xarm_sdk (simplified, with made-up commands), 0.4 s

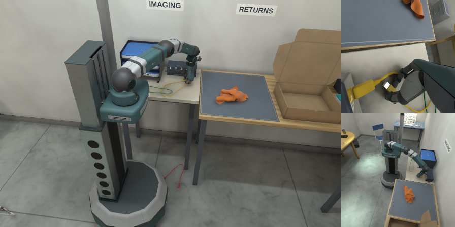R 320 564 805, -44 26 -86, 34 -84 -43, 10, tips 20 16 125, 21 42 116, 6 40 64. Base. Camera 411 -933 1740, -10 76 -64, 99 15 2
arm.set_servo_cartesian([320.1, 564.0, 804.6, -153.5, 16.3, 29.9])
arm.set_gripper_position(88)
arm.move_thumb(19.6, 16.2, 125.0)
arm.move_index(20.6, 42.2, 116.1)
arm.move_middle(5.6, 40.0, 64.0)
base.move(0.0, 0.0, 0.0)

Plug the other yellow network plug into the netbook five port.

arm.set_servo_cartesian([320.7, 562.9, 802.6, -153.6, 16.5, 29.8])
arm.set_gripper_position(0)
arm.move_thumb(20.5, 32.3, 122.8)
arm.move_index(19.8, 44.1, 118.2)
arm.move_middle(5.6, 40.7, 64.3)
